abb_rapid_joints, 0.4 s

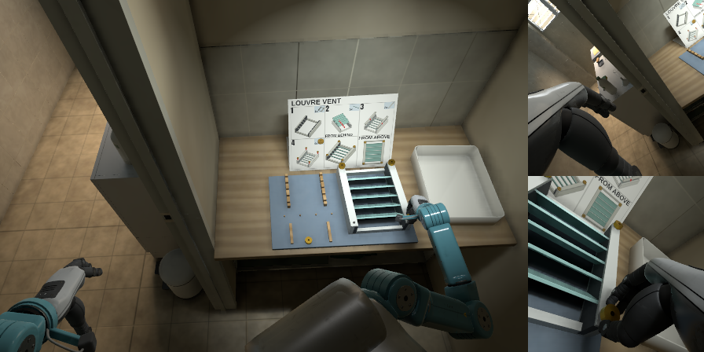R joints -41 26 70 121 40 -76 30, 161 -643 95, 0 0 -100, 47 -88 0, 19, tips 15 30 124, 21 64 125, 4 63 124. L joints 125 37 -47 81 96 -115 19, 434 217 578, 0 0 -100, -82 57 0, 96, tips 15 12 123, 21 -106 124, 4 -106 125. Torso joints 295. Base. Camera 73 108 1216, 43 -38 -82, -71 -70 -4
T_ROB_R: MoveAbsJ [-40.9,26.4,69.9,120.9,40.3,-76.2,29.8], vmax, fine, tool0;
T_ROB_R: g_MoveTo 18.7;
T_ROB_R: Set_thumb [14.5,29.6,123.6];
T_ROB_R: Set_index [21.2,63.6,124.8];
T_ROB_R: Set_middle [4.1,63.1,124.5];
T_ROB_L: MoveAbsJ [125.2,36.8,-47.0,80.6,95.5,-115.0,18.5], vmax, fine, tool0;
T_ROB_L: g_MoveTo 96.0;
T_ROB_L: Set_thumb [15.2,12.0,123.1];
T_ROB_L: Set_index [21.2,-105.7,124.2];
T_ROB_L: Set_middle [4.1,-106.2,125.3];
Set_torso [295.1];
Set_base [0.0,0.0,0.0];

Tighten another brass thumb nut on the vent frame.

T_ROB_R: MoveAbsJ [-27.9,31.2,60.0,122.1,15.1,-104.0,66.1], vmax, fine, tool0;
T_ROB_R: g_MoveTo 20.8;
T_ROB_R: Set_thumb [15.4,28.0,124.2];
T_ROB_R: Set_index [21.5,65.7,125.1];
T_ROB_R: Set_middle [4.1,64.1,124.5];
T_ROB_L: MoveAbsJ [125.2,36.9,-47.0,80.7,95.6,-115.0,18.6], vmax, fine, tool0;
Set_base [0.0,-0.1,0.0];
